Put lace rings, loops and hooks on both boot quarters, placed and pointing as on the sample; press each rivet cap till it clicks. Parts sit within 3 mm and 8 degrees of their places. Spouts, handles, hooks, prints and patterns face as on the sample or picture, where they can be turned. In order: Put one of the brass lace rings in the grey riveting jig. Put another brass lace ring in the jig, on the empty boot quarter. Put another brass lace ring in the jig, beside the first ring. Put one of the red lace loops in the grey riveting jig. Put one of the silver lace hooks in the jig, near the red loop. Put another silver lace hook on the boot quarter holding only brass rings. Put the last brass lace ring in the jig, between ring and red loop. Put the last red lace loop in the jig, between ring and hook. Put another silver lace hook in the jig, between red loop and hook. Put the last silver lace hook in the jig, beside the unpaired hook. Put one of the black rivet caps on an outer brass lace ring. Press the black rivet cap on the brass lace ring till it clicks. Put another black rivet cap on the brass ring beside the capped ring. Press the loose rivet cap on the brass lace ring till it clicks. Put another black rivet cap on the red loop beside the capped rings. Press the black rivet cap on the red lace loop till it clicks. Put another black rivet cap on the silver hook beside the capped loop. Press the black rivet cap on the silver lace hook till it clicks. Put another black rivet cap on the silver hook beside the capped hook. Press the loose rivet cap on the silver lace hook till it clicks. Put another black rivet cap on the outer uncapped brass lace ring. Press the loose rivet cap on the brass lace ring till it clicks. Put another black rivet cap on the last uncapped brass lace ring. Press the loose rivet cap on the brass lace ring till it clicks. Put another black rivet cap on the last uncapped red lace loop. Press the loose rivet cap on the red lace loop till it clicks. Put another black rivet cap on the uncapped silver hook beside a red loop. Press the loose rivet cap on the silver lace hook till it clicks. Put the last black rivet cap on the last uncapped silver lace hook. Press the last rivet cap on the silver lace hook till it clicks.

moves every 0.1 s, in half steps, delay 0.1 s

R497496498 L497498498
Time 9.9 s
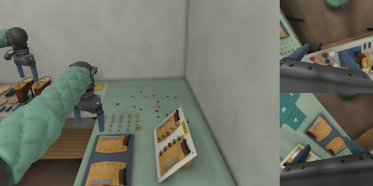C525 R443619423500600500415500552110e432559297 L348599509500600500415500552110e232562554

R497492498 L497492498
R497478498e504476509 L496480500e509488501
R498462496e504460509 L497462501e509470501
R498446496e504446509 L497448498e510456499
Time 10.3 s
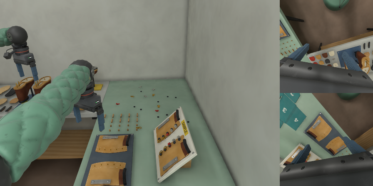C525 R444616423500600500415500552110e432558297 L348596509499600500415500552110e232561554

R495442497e502446511 L497444498e510456499
R497444498e502446511 L498446499e510460499
R497452498e502450511 L497452501e510462499
R497460498e504456509 L497460501e509468501
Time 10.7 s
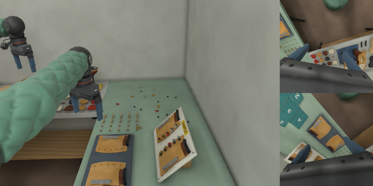C525 R443605423500600500415500552110e432547297 L348585508500600500415500552110e232551553

R498462499e505458510 L497462501e509468501
R499468497e505458510 L497468498e509470501
Re505474510 Le508486503
R495494497
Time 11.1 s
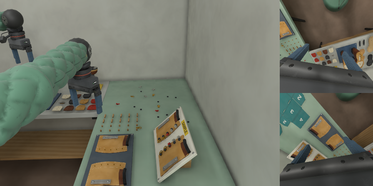C525 R444599423500600500415500552110e432540297 L348579508500600500415500552110e232543554

hold
hold
hold
hold
B502501497
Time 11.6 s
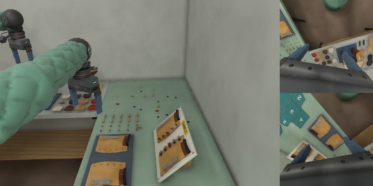C525 R443599423500600500415500552110e432539297 L348579508500600500415500552110e232542554

B505502491
B510504484
B513505479
B517506473
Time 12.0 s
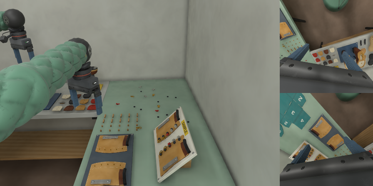C525 R445598421500600500416500554110e431539295 L351579508500600500416500554110e236543556

B520507467
B523508463
B527509457
L497496501 B530510453
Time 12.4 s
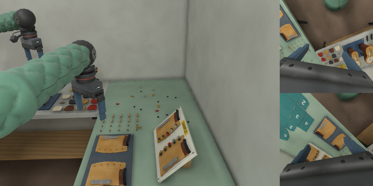C525 R450599412500600500421500562110e424539288 L365579507500600500421500562110e255543566

B533511448
B534512445
B536512442
B538513438
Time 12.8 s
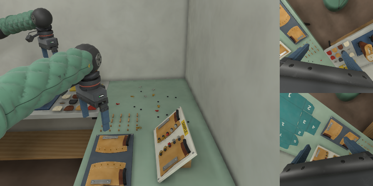C525 R457599397500600500431500572110e413539278 L387579504499600500431500572110e286543578

B539513438
B541513435
B541513434
B541514434
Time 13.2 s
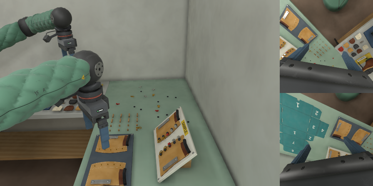C525 R461598376500600500446500584110e397539267 L412579495500600500445500584110e327542586

B542514433
B541513435
B539513437
B539513437
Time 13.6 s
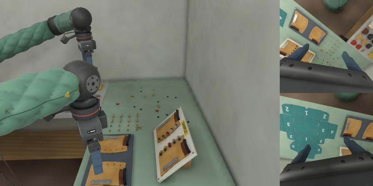C525 R463599355500600500462500593110e378539260 L437579481499600500462500593110e370542586

B537512440
B536512443
B533511447
B530510451
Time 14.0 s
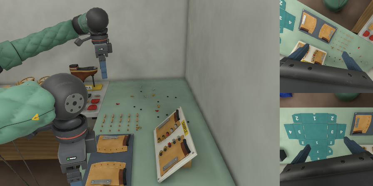C525 R460599335500600500479500598110e360539257 L456579463500600500479500598110e409542579

B528509455
B525509461
R496496500 B521508466
B517506471
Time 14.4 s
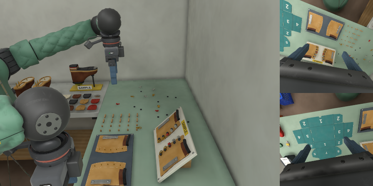C525 R456599321500600500492500600110e346539256 L469579448500600500492500600110e438542569

B514505477
B510504484
B507503489
hold
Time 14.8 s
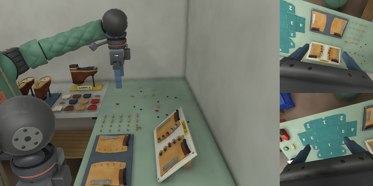C525 R453599314500600500499500600110e339539257 L475579440500600500499500600110e452542562

hold
hold
hold
hold
